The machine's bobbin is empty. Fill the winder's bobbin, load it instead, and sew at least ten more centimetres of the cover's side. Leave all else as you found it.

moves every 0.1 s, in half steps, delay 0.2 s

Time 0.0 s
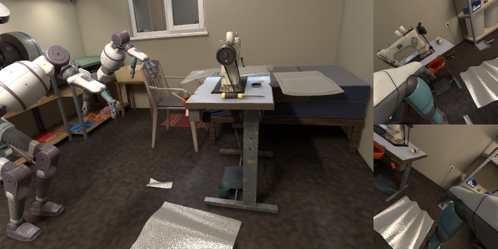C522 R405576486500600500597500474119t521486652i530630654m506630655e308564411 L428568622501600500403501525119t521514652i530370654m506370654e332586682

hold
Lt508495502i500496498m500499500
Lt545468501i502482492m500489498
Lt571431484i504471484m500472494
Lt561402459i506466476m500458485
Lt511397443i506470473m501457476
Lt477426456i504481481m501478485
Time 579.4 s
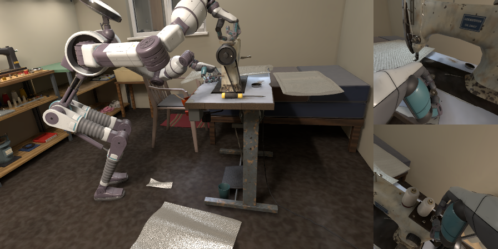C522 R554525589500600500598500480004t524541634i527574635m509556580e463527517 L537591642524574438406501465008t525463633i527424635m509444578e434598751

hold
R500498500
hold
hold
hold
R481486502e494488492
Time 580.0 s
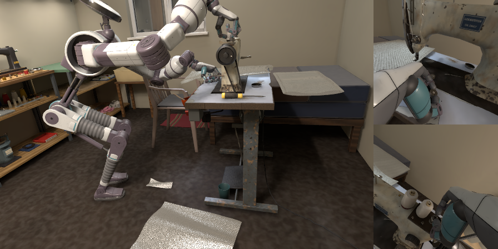C522 R554523589500600500598500480004t524541634i527574635m509556580e463526518 L537591642524574438406501465008t525463633i527424635m509444578e434598751

R460476505499498498500
R423478502500494492500 Lt501495499i500505498
R397498500501490488500
R385518499501490486500e441522430 Lt501496499i501504498
R389534508501490488500e443522437 Li501505498
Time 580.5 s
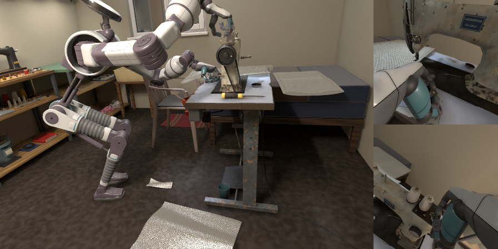C522 R541520590505600500599495484004t524541634i527574635m509556580e458526511 L537591642524574437406501465008t525463634i526424635m509444578e434598751

R404554524501490494500 Li501504498
R421574537500490498500
R446590547500492502500
R465598553499494504500
R481598561499494506500e518536521
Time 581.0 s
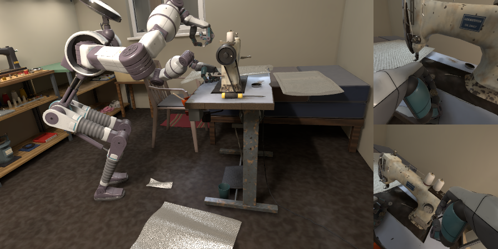C522 R519534596513599500599487492004t524541634i527574635m509556580e448534501 L537591642524574438406501465008t525463634i527424635m509444578e434598751

R490598566499494506500e524536530
R496596569499494504500e526540531
R496596569500494502500e525546533
R493598562500492500500e519550533
R496600552500492500500e510552525
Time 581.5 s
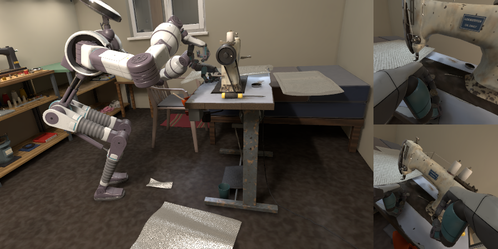C522 R516559612510600500599490497004t524541634i527574635m509556580e454544508 L537591642524574438406501465008t526463634i527424635m509444578e434598751

R511604529501496504500e499548512
R528604503502500511500e491540504
R538584487501502515500
R537562482501504513500
R525530490500502508500
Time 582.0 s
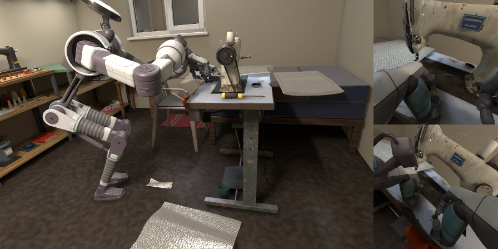C522 R521585617502600500600498499004t524541633i527574635m509556580e454555511 L537591642524574438406501465008t526463634i527424635m509444578e434598751

R509512496
hold
hold
hold
R500502498
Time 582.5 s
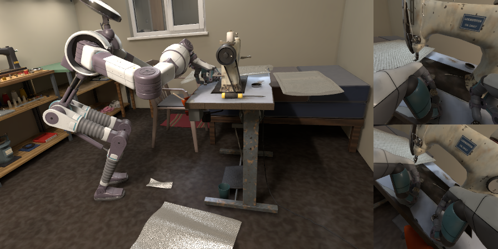C522 R523588617499600500600501498004t524541633i527574635m509556580e454556512 L537591642524574438406501465008t526463634i527424635m509444578e434598751

R500506500500500498500
R500510500
R500512500
R502514500
R502514500
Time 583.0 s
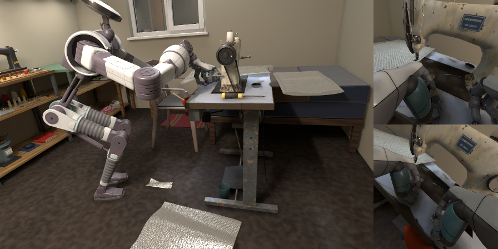C522 R523589617500600500600500498004t524541633i527574635m509556580e453557511 L537591642524574438406501465008t526463634i527424635m509444578e434598751

R500514500500502498500
R500500500500500500500
hold
hold
Rt501508497i502492496m500500499
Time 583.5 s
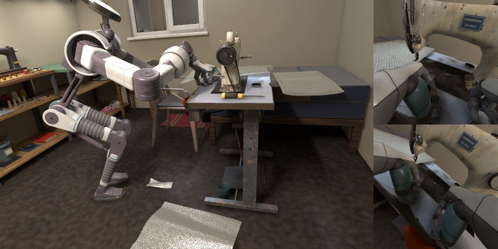C522 R523590617500600500600500498004t524541633i527574635m509556580e453558511 L537591642524574438406501465008t526463634i527424635m509444578e434598751

hold
hold
R500502500 Lt499495498
R500506500500502500500
R500510500
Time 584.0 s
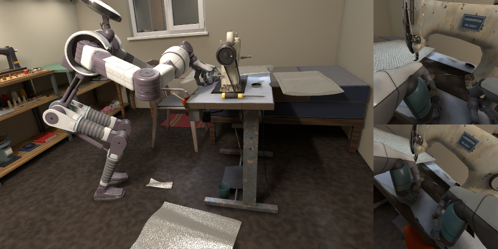C522 R523590617500600500600500498004t524541634i527574635m509556579e453558511 L537591642524574438406501465008t525463634i527424635m509444578e434598751

R500500500500500500500
hold
hold
hold
hold
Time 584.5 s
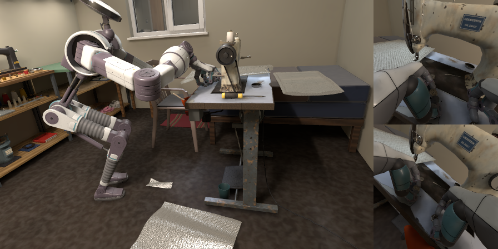C522 R523590617500600500600500498004t524541634i527574635m509556579e453558511 L537591642524574437406501465008t524463633i527424635m509444578e434598751

hold
Lt501495498i500505498
R500504500
R500510500
R500500500
hold
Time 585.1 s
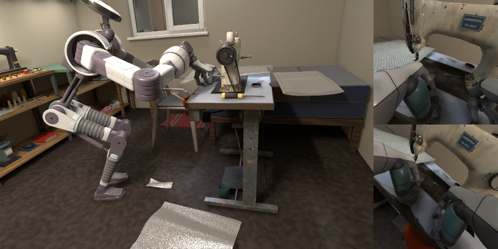C522 R523590617501600500600499498004t524541634i527574635m509556579e453558511 L537591642524574438406501465008t525463633i526424635m509444578e434598751

hold
hold
hold
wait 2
R500504500
R500508500
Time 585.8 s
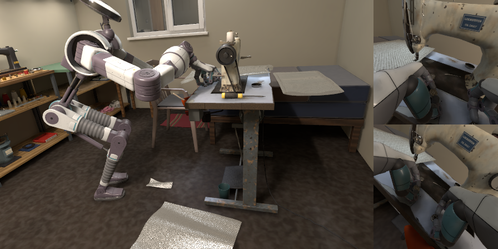C522 R523590617500600500600500498004t524541634i527574635m509556579e453558511 L537591642524574438406501465008t525463633i526424635m509444578e434598751

R500500500
hold
hold
hold
hold
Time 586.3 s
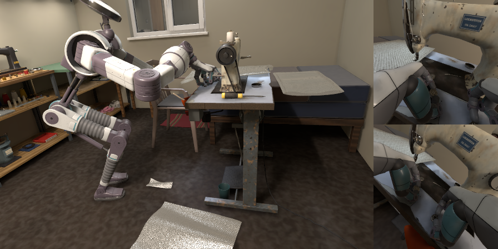C522 R523590617500600500600500498004t524541634i527574635m509556579e453559511 L537591642524574438406501465008t525463633i526424635m509444578e434598751

hold
Ri501493496
Rt500503499i500497499
Rt500499500i500500501
Ri500501500
Rt500499500
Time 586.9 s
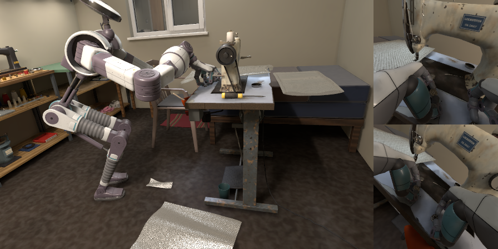C522 R523590617500600500600500498004t524541634i527574635m509556579e453559511 L537591642524574438406501465008t525463633i526424635m509444578e434598751

Rt500498500i500502500m500500501
Rt500495500i499505500m500499506
Rt500495500i499506500m500498509
Ri499505500m500499509
Rm500500507
Rm500501505
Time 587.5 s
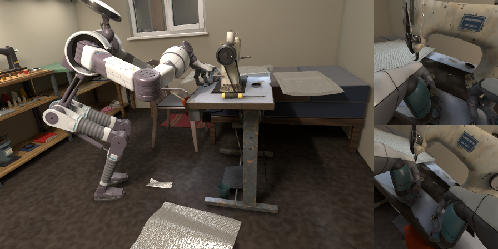C522 R523590617500600500600500498012t524535634i526581635m509554588e453559511 L537591642524574438406501465008t525463633i526424635m509444578e434598751

hold
hold
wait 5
R495478495
R490458491500500498500
R486450507497494487500
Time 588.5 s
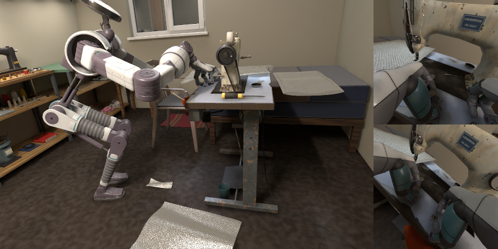C522 R523589616500600500600500498013t524535634i526582635m509555593e453558511 L537591642524574438406501465008t525463633i526424635m509444578e434598751

R487464530493490478500
R492470543490486471500
R498470541489486469500e517492516
R508470527489486467500e507490504
R520476509492486465500e495494495
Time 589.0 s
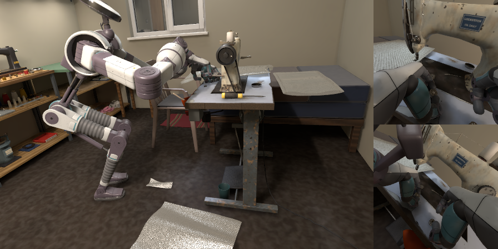C522 R521580621517599496599484506013t524535634i526582635m509555593e456556513 L537591642524574438406501465008t525463633i526424635m509444578e434598751

R531488481492488465500e474502471
R536498461492490465500e459504455
R527504463491490467500
R516506477491490467500
R506502493490490465500
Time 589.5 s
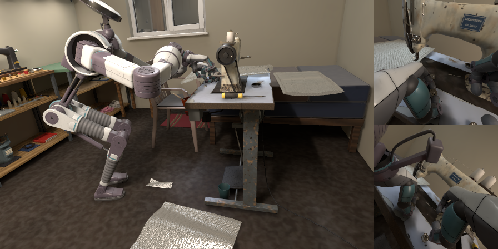C522 R529575619545589491588456518013t524535634i526582635m509555593e450556507 L537591642524574438406501465008t525463633i526424635m509444578e434598751

R500500502490490465500 L500498500
R496498507489488467500 L498482501498500501500
R497496512488488466500e487514493 L496466501495500505500
R500494516488490466500e494514499 L496464501488502516500
R503492523489490467500e499516506 L496476501482504524500
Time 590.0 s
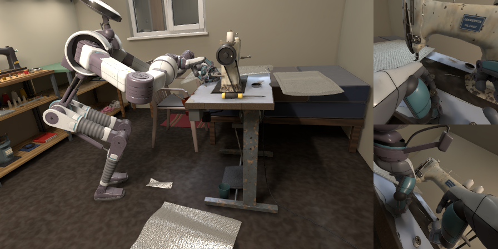C522 R531574618570571489570436530013t524535634i526582635m509555593e444560503 L537589642524574437406500465008t525463633i526424635m509444578e435597751

R510490525492492471500 L495484503477504529500
R515490522493496478500 L496486501474504531500i501505498
R511492513 L494484501474504531500
R505498505499498496500 L496484501474504531500
L494484501474504531500
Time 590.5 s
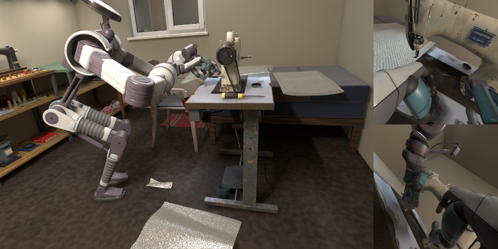C522 R533571623585551488551424540013t524535634i526582635m509555593e446564506 L535583641506565424408473470008t525463633i526424635m509444578e437596750

L494486499474504531500
L494488501476502531500e506500493
L494488501476504531500
L494486501475504529500
L494488499475504529500
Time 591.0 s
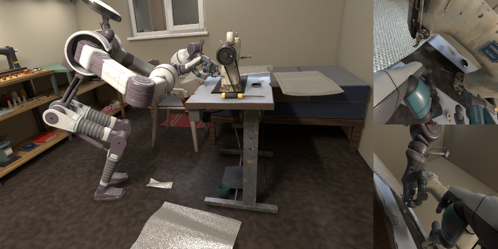C522 R534571623586550489550423540013t524535634i526582635m509555593e445564506 L533579641489546412419444481008t525463633i527424635m509444578e438596747

L494492499479502526500
L496494499485502519500
L498496500491502510500
hold
hold
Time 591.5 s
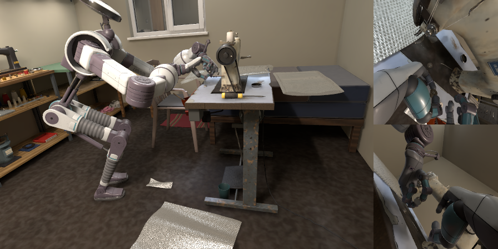C522 R534571623586550489550423540013t524535634i526582635m509555593e445564506 L531576640479526406433426495008t525463633i527424635m509444578e438599744

hold
R510500500500508500500 L482492539
R522500501500516500500 L468484573
R534498502498524500500 L474486568i501506498
R543498502498528500500e544514558 Lt500494498i501507497
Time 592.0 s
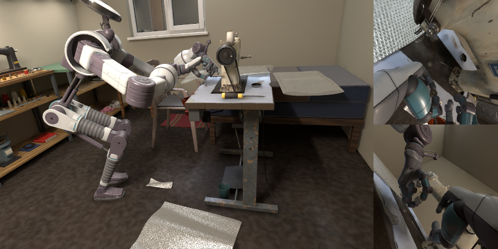C522 R535571623585550486551423538013t524535634i526582635m509555593e448565508 L529574645478525406433426496008t525463633i527424635m509444578e435599749

R548500499500532500500e548514565 Lt500493498i501508497
R548502497500532500500e546514566 Lt501495499i501505498
R539498501498528500500e537514558
R531496501499522498500e528510546 Li501504498
R516498500 Lt500495498
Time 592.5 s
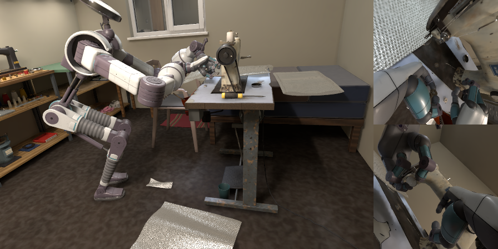C522 R545571622579551466560424525013t524535634i526582635m509555593e458569523 L527573650478525406433426496008t525463634i527424635m509444578e433598751

R506502499500504500500
L500500500
hold
hold
R484500500500494500500
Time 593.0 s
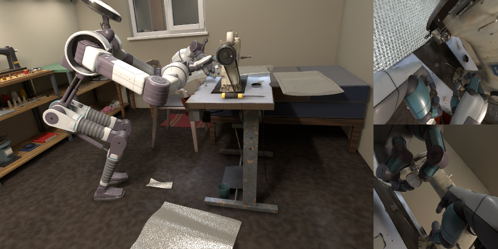C522 R548571622577550460561423521013t524535634i526582635m509555593e460570526 L527573651478525406433426496008t524463634i527424635m509444578e433598751

R467498500500486500500
R447498500500478500500e467488447
R435496497500472500500e458482434
R428498485500468500500e442476416 L500502498506498493500
R427498470502468500500e428472405 L501508494512494486500
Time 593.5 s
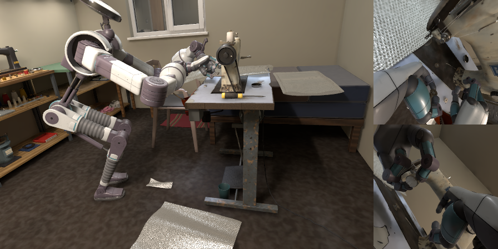C522 R541570623581550469558423528013t524535634i526582635m509555593e454568517 L527573651478525406433426496008t524463634i527424635m509444578e433598751

R437498464502472500500e426468412 L501510488517490479500
R450500468501478502500 L501512486521488474500
R474502481500488502500 L503512486523488471500
R491502494 L503516486525488471500t501495498
L503516486525488471500
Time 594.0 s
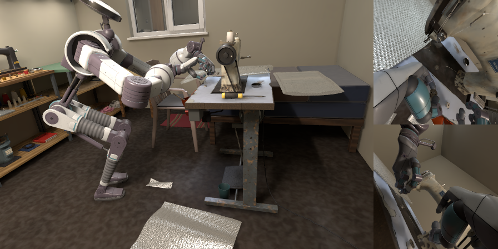C522 R525570617586550488550423540013t524535634i526582635m509555593e439562499 L527576649490539409423438482008t524463634i527424635m509444578e432598753

L501516486523488471500
L500514484524488469500
L500516484523488471500
L502516484523488471500t502494498i501506498
L502518484523488471500t501495498i500505498e498510491
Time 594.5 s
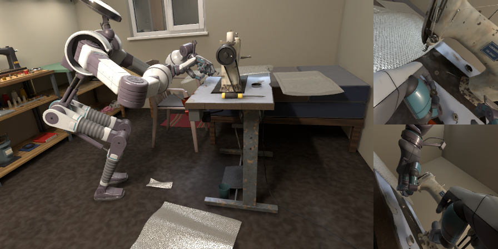C522 R525570617586550488550424540013t524535634i526582635m509555593e439562499 L529580646512558419413466463008t524463633i527424635m509444578e431599753

L502518482523486471500e499512487
L502520484523488471500
L501528488517492479500t501494498i501505498
L499534494509494488500t501495498i501504498
R500500500 L500526498
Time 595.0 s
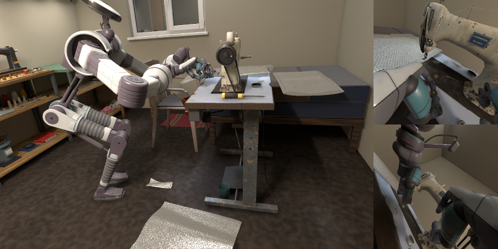C522 R525570617586550488550424540013t524535634i526582635m509555593e439562499 L530585642535567434413497451008t525463633i526424635m509444578e430603750

hold
L500500500500500500500
L500500500
hold
L500504500
L500508500
L500510500
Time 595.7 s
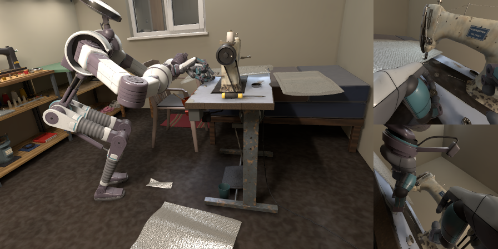C522 R525570617586550488550424540013t524535634i526582635m509555593e439561499 L531590642539567436414501449008t525463633i527424635m509444578e428605749

hold
hold
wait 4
L500502500
hold
hold
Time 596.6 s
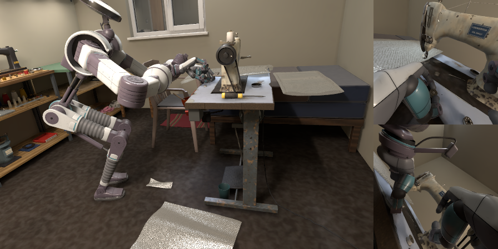C522 R525570617586550488550424540013t524535634i526582635m509555593e439561499 L531591642539567436414501449008t525463633i527424635m509444578e428605749

hold
R495498488500498500500 Lt500498499i500503499
R485494476500496500500 Lt499500500i500501500
R477490459500492500500 Lt500501500i500499500
R472488452500490500500
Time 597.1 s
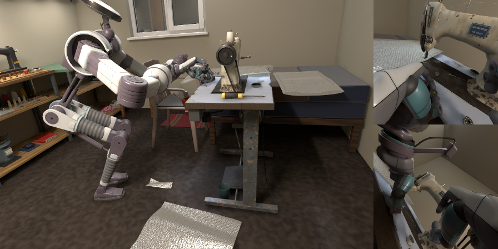C522 R525570615586550489550424541013t524535634i526582635m509555593e436560496 L531591642539567436414501449009t525463633i526424635m509444578e428605749

R472486446500490500500 Lt500501500i500499500
R469486447502490500500e427454444 Li500499500
R469488447500490500500e426450447 Lt500505500i499495499m500500501
R471488450500490500500 Lt500506502i499493500m500501507
R476490455500492500500 Lt499504500
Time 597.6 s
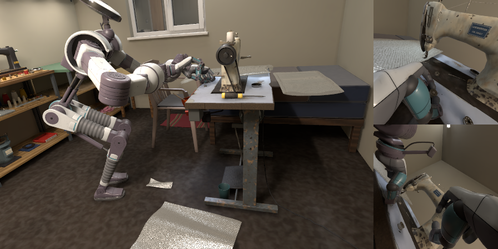C522 R517567604586550496546423545013t524535634i526582635m509555593e419550483 L531591642539567436414501449012t525465633i526421635m509444578e428606749

R481492467502494500500 Lm500503508
R490496481 Lm500500508
Lt500499500m500500504
Lm500499505
Lm499499505
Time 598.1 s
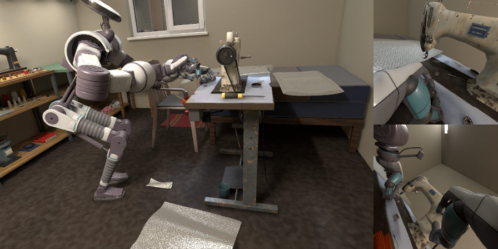C522 R512564595587550501544423547013t524535634i526582635m509555593e408544477 L530591642539567436414501449018t524470633i525415635m509447590e428606749

hold
L502498500502504500500m500499503e504486509
L501494502505510503500m500499501
L503492503509520506500m500500499
L503494503513528505500m500500498
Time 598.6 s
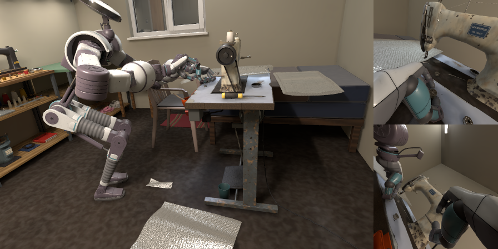C522 R513564595587550501544423547013t524535634i526582635m509555593e408544477 L531591642537568437413501450018t525469634i525415635m508445596e429603751

L503494503518532502500
L503496503520534503500m500500499
L502496500518534502500e522448528
L502494500518534502500
L502496500518534502500
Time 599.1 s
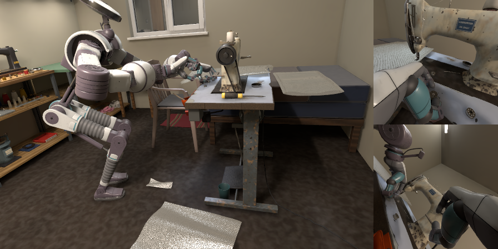C522 R513565595587550501544423547013t524535634i526582635m509555593e408544477 L531590642519578440404504473018t525469634i525415635m508445594e434592757

L504494499518536502500
L504496499518536502500
L502496499518534502500
L500498498518534502500
L502498499518534502500
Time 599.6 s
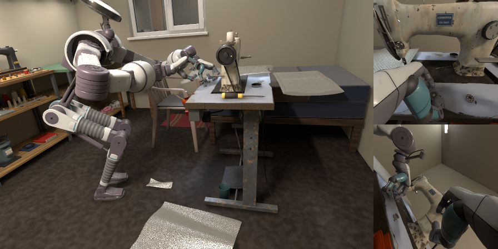C522 R513565595587550501544423547013t524535634i526582635m509555593e408544477 L530590643502587450400504504018t525469634i525415635m508445593e439581760

L502498499518534500500
L502496499515534497500e521466497
L500498498512536495500
L502498499510536492500
L500500498508538492500
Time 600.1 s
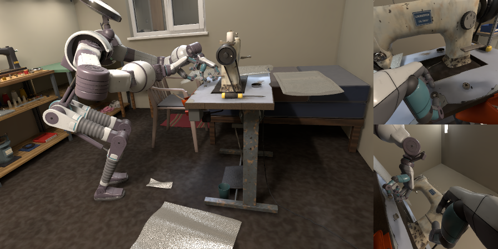C522 R513565595587550501544423547013t524535634i526582635m509555593e408544477 L530590643490593466406502534018t525469634i525415635m508445593e445573759

L502500499506536491500
L500498498506536491500
L500498498509536490500
L500498498509538490500
L500500498508536492500e515484489
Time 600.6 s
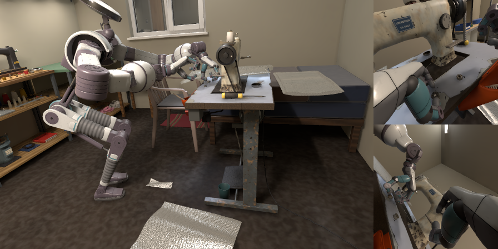C522 R513565595587550501544423547013t524535634i526582635m509555593e408544477 L530590643488596477422505562018t525469634i525415635m508445593e448570757

L501500496506536491500
L500498498508536492500
L499500498508536492500
L500498498509536490500
L501500496509538490500
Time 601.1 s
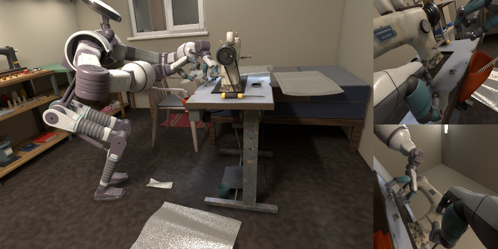C522 R513565595587550501544423547013t524535634i526582635m509555593e408544477 L531590643491599487446506584018t525469634i525415635m508445593e452567754

L500498498508538492500
L499500498508536492500
L499500498508536492500e516484483
L499500498506532491500
L500498500505526495500
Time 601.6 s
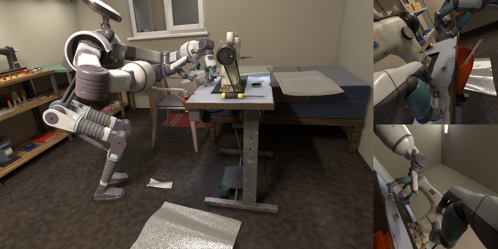C522 R513565595587550501544423547013t524535634i526582635m509555593e408544477 L531590642497600497477503597018t525469634i525415635m508445593e456565749

L500500500502518499500
hold
L500500500500502500500
hold
hold
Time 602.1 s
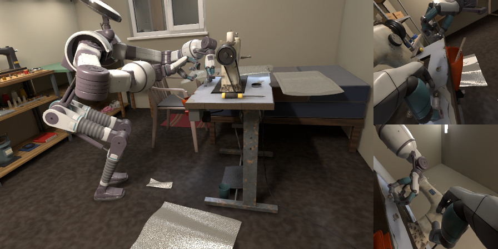C522 R513565595587550501544423547013t524535634i526582635m509555593e408544477 L531589642500600500493500600018t525469634i525415635m508445593e457564746

hold
L498504501t500498500i500502500
L498506501t499495500i500505500
L497506503
L498504501502500500500t500497500i501505500
L500504502t500498500i500505500
L500502500i500505500
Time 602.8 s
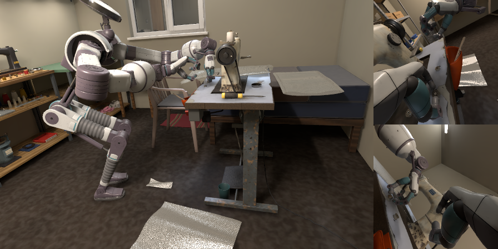C522 R513565595587550501544423547013t524535634i526582635m509555593e408544477 L530590643500600500493500600011t524464634i526420635m508445593e457564747

Lt500501500i500501500
Lt500501499i500501499m500500499
Lt501498498i501503498m500501496
Lt501496498
Lt501495499i501504499m500500496
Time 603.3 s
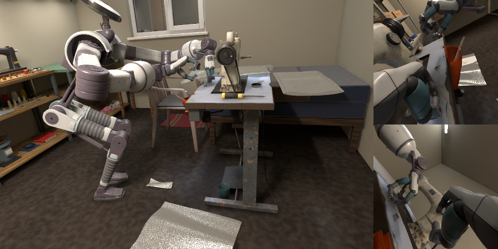C522 R513565595587550501544423547013t524535634i526582635m509555593e408544477 L530591643500600501493499600009t524464633i527424635m508445592e457564747

Lm500500496
Li500504499m500500496
Lt500495499i500505499m500500496
Lm500500496
Lm501500496
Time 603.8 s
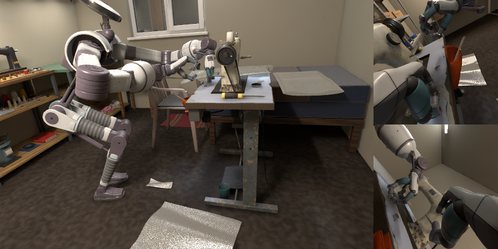C522 R513565595587550501544423547013t524535634i526582635m509555593e408544477 L530591643500600501493499600007t524463633i527425635m508446585e457564747

hold
Lm500499497
hold
hold
hold
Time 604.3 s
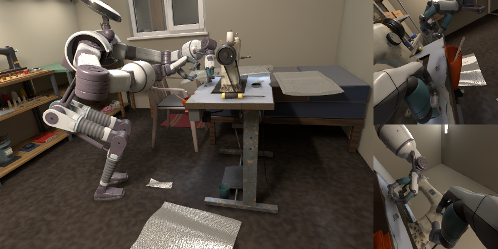C522 R513565595587550501544423547013t524535634i526582635m509555593e408544477 L530590643500600501493499600008t524463633i526425635m509445580e457564747

L500502500500492500500
L500502500500482500500
L498502500500472498500
L499502498500464498500
L499502498500460500500
L500502498498460500500
